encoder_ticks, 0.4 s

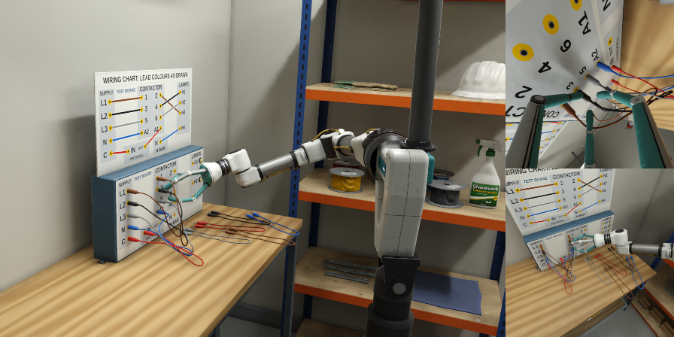R joints 66 75 -87 88 1 25 -28, 716 -351 1031, 74 61 -29, -67 72 -18, 36, tips 0 -22 199, 19 11 200, -25 14 201. Torso joints 362. Base. Camera 269 1229 1525, 10 -97 -24, -99 -11 5
2797,2904,1061,3050,2064,2328,1733,36,0,-22,199,19,11,200,-25,14,201,362,0,0,2048

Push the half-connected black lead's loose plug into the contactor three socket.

2791,2907,1066,3058,2068,2325,1722,33,0,-22,199,19,11,199,-21,13,201,362,0,0,2048
